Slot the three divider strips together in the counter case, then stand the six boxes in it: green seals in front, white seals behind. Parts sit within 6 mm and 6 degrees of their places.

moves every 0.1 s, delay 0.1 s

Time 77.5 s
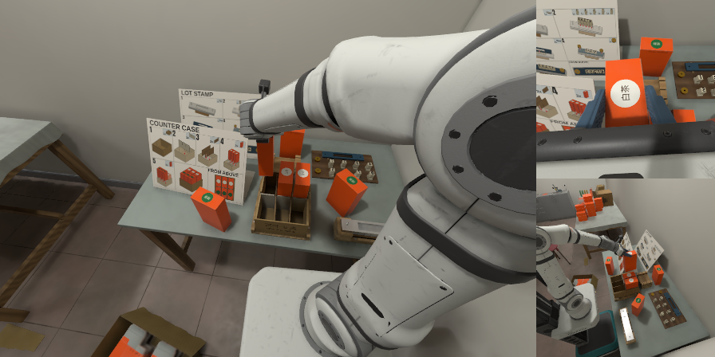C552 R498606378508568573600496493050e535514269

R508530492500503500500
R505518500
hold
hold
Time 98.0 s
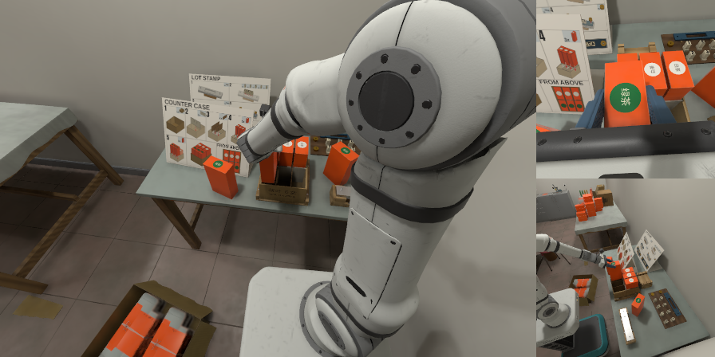C552 R500620384513563577599495487050e527517283

R499504497
R500499500
R501499500
R501499500
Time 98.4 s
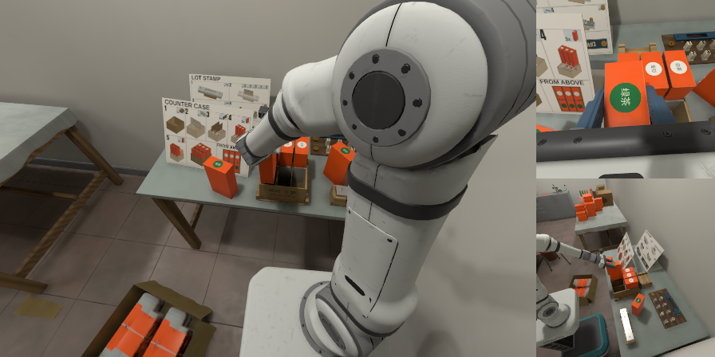C552 R499620383513562577599495487050e526517283

hold
hold
hold
hold
R500496499
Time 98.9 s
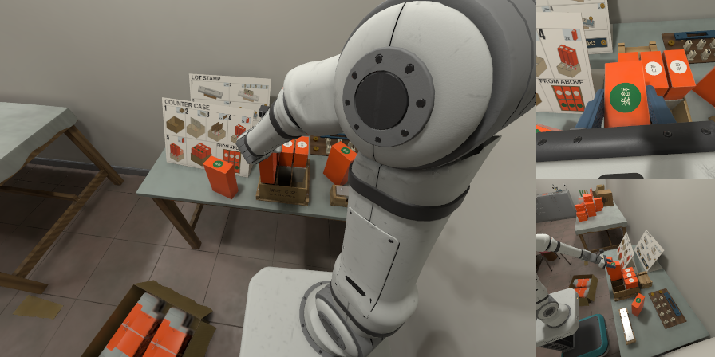C552 R499620383513563577599495487050e526517283

R500494499
R500494500
hold
hold
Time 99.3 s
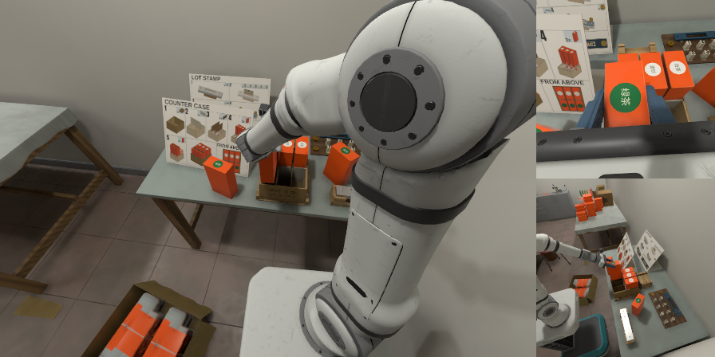C552 R499619383513563577599495487050e527517282

hold
R501499499
R503499500
R505498501
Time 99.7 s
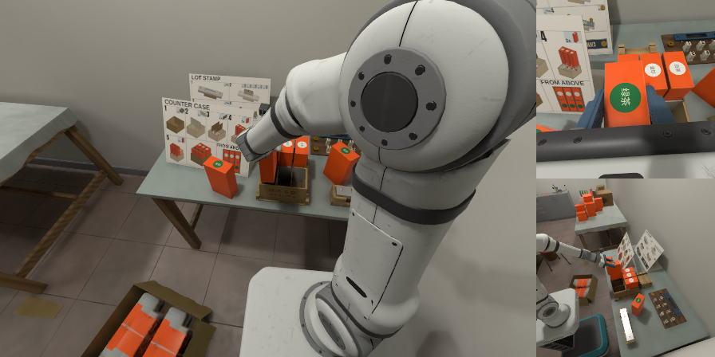C552 R499619383513563577599495487050e527517282

R505498502500500499500
R503499501
R501501500
R499502499501500500500
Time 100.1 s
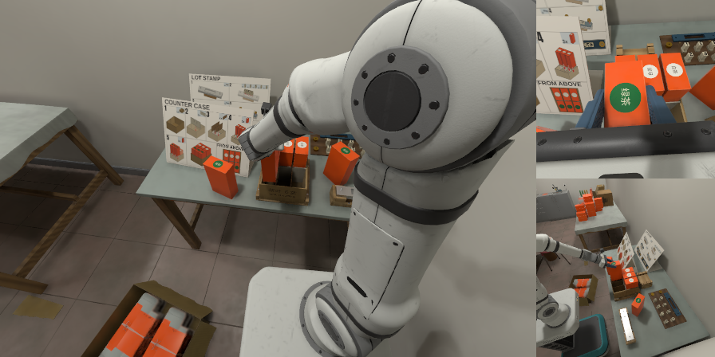C552 R501619384514563577599495487050e528516282

R498503499
R498504498
R498504498
R498504498
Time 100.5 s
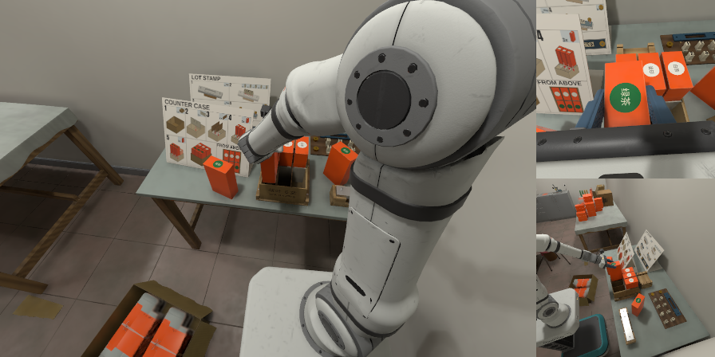C552 R500620384514562577599495487050e527517283

R498504498
R499504498
R499504498
R499502498
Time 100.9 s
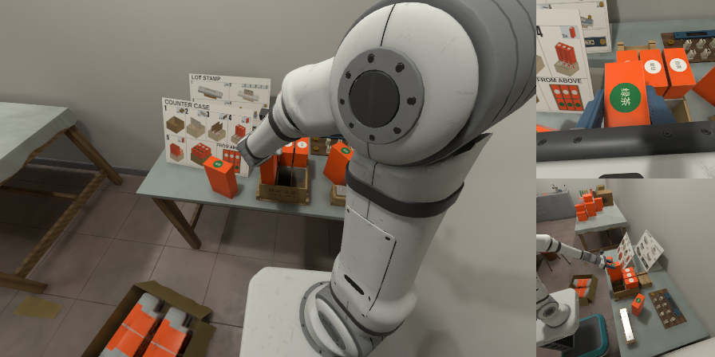C552 R500622383513562577599495487050e526517284

hold
hold
hold
R504511503499500502500
R507523505498500503500
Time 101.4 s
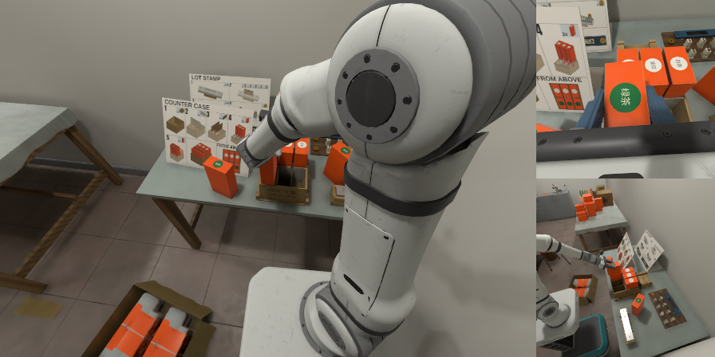C552 R499623383514562577599495487050e525517284

R507536505497500503500
R504541502
R502539500499500501500
R500531500499500501500
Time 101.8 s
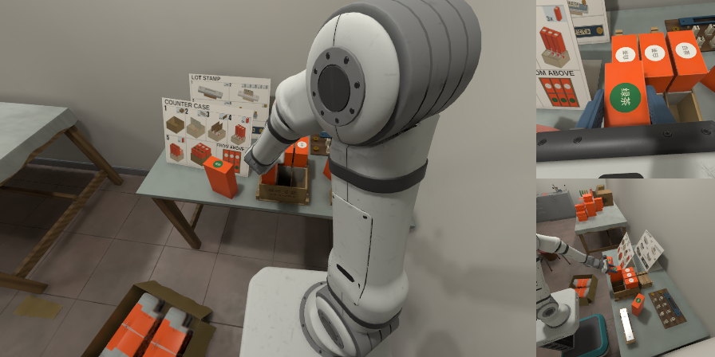C552 R502636384511565575599498487050e522521294

R500520499
R501512499
hold
R500501500500500500515
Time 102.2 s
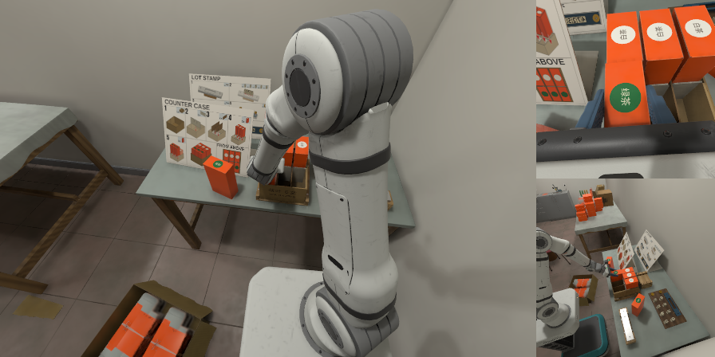C552 R502645384511565575599499487050e518525301

hold
R500500500
hold
hold
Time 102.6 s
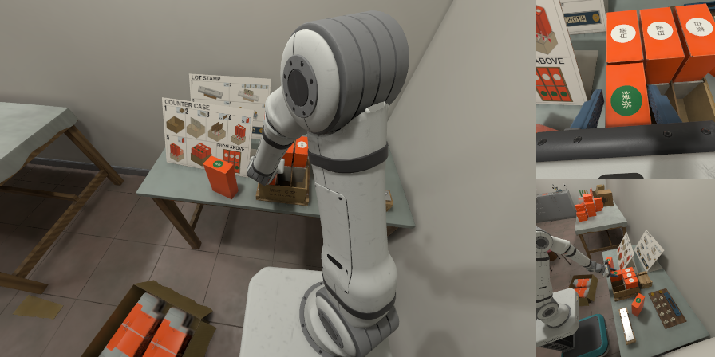C552 R502646384511565575599499487063e517525302

hold
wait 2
R500485500500500501500
R502470500501499501520
R512458500500496500500
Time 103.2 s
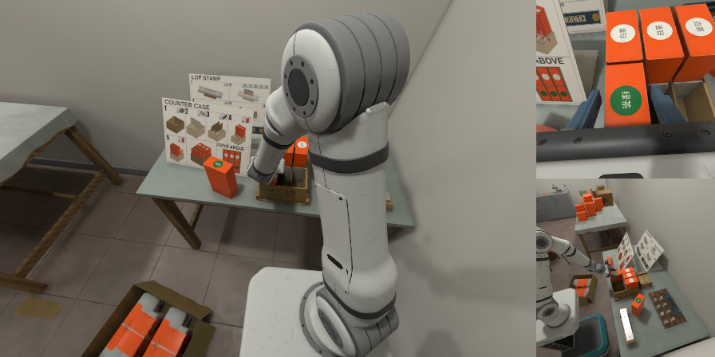C552 R502644384510566575599499487065e518524300

R524458501497493499500
R539468503493490498500
R550483502490489497500
R555496502489488496500
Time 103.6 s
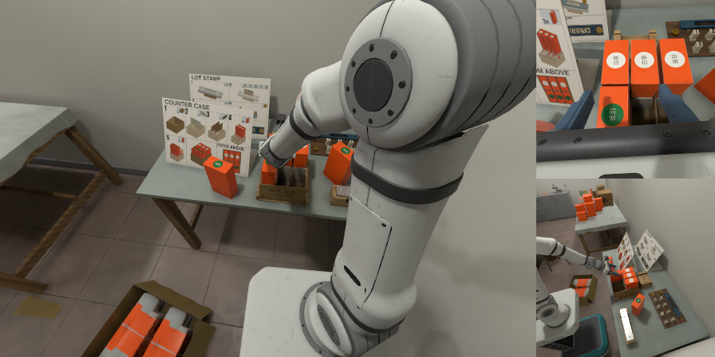C552 R510629385504568573600498496085e530517287

R554503503489488497500
R554507503491486499500
R555509503493485501500
R555509503496484502500
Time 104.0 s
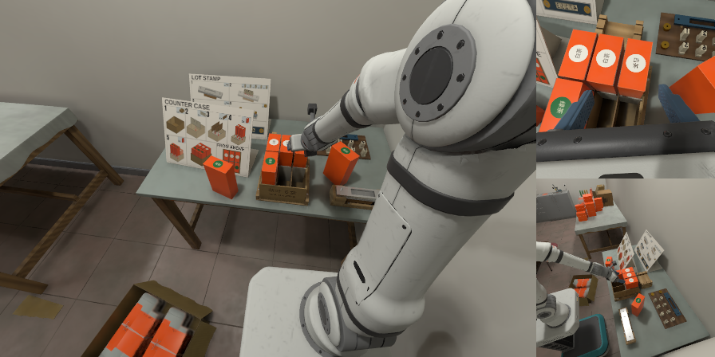C552 R532629386494579561599496515085e539516284

R555508503499484503500
R555507503502483504500
R555507505506483505500
R553507507509484505500
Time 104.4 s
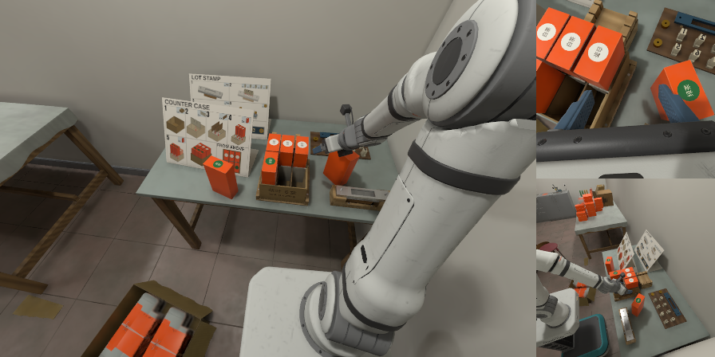C552 R554632388476579556593502537085e550519292

R550507508510486504500
R542509511509491502500
R532510515506496501500
R518508513
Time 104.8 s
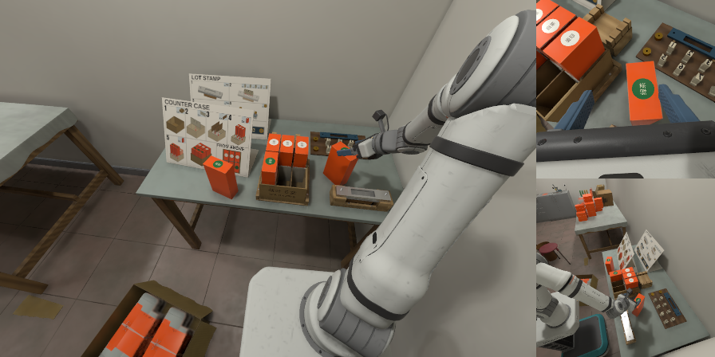C552 R574635391460570560584501555085e565526302

hold
hold
hold
R500500500
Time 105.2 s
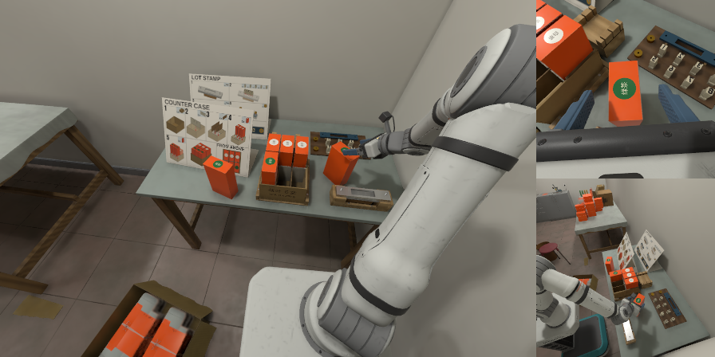C552 R579637395459568561583500555085e569528305

hold
R498504503
R492514510500501500500
R488523515500501500460
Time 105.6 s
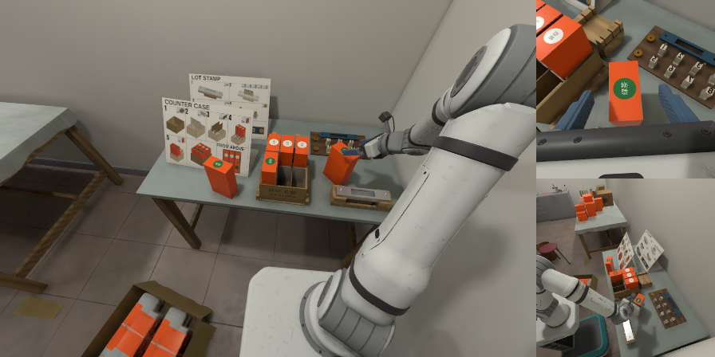C552 R579637395460568561583500555085e569529306

R489525513500501500460
R494520508500501500460
R498511503500501500460
hold
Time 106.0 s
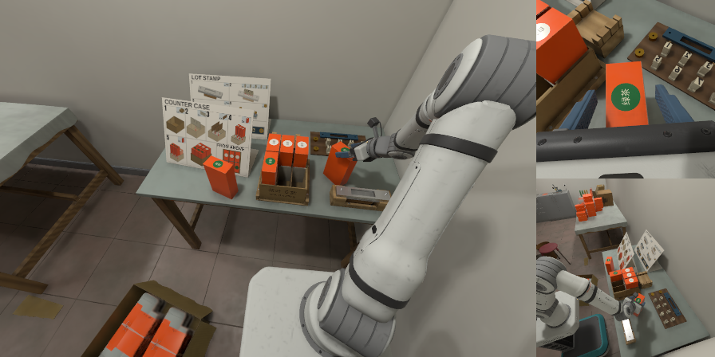C552 R575647400460568561584501554072e570533313

hold
hold
hold
hold
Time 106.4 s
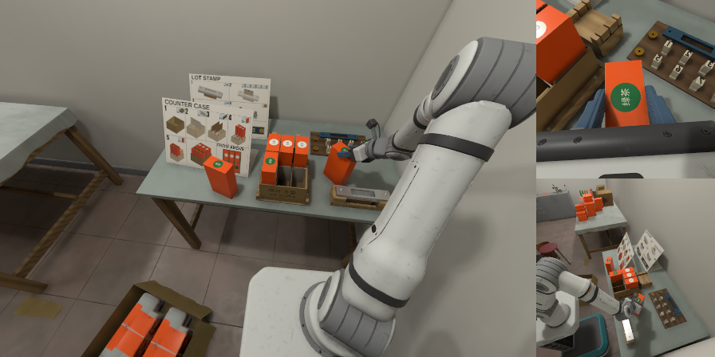C552 R575647400461568561584500554050e570534313

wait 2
R500486499
R500472499
R500455499501501500500
R499447499501503500500
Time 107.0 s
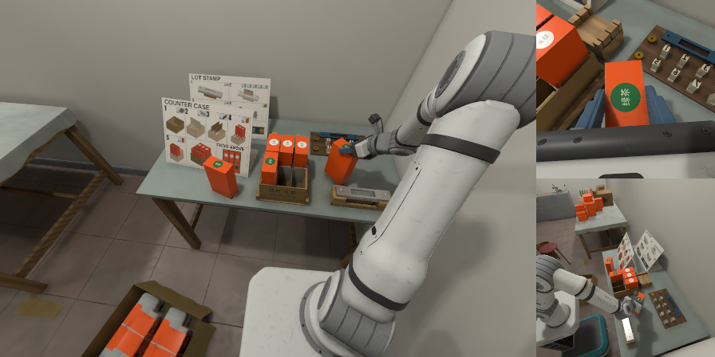C552 R575641400461569561585501553050e568531310

R497444496500509501500
R493447491500516502500
R486454482501520503500
R480462475501520503500
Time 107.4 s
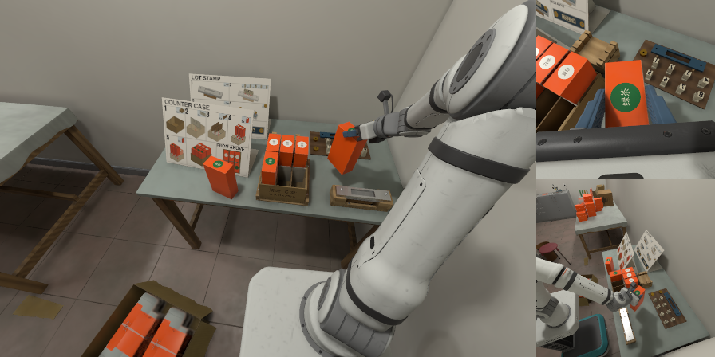C552 R573619397470568567592502539050e559522296

R475471469501520503500
R472477466501519503500
R470481467501519503500
R469482471501518503500
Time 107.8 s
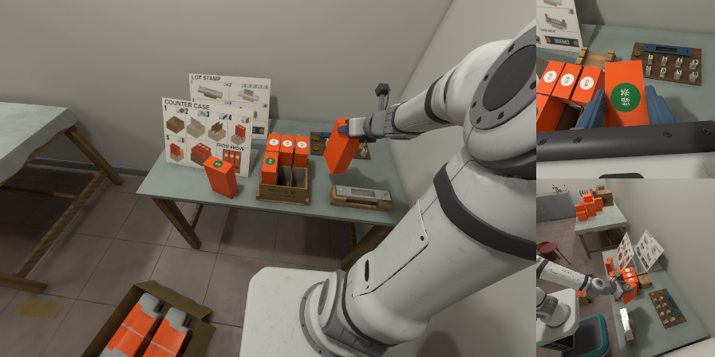C552 R562607383490566574599506508050e543514268

R469483479503514502500
R470484485506509500500
R470485490505506499500
R469487492503505500500
